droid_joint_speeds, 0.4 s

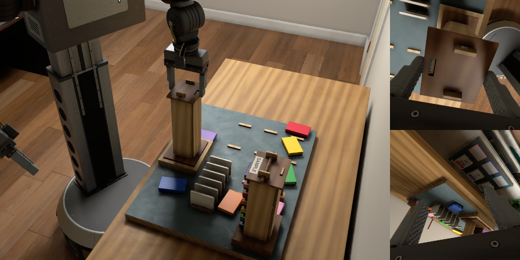R joints 64 90 -81 127 -39 -5 32, 420 -402 1006, 46 40 -79, -88 11 -45, 77. L joints 116 2 -116 93 -64 25 -63, 518 37 1100, 0 0 -100, -89 -45 0, 81. Torso joints 816. Base. Camera 1267 -574 1756, -58 50 -64, 65 76 0

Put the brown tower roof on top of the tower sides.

[0.00, 0.00, 0.00, 0.00, 0.00, 0.00, 0.00, 0.30, -0.03, -0.01, -0.01, 0.00, 0.01, -0.03, 0.00, 0.35, 0.000, 0.000, 0.000, 0.000]
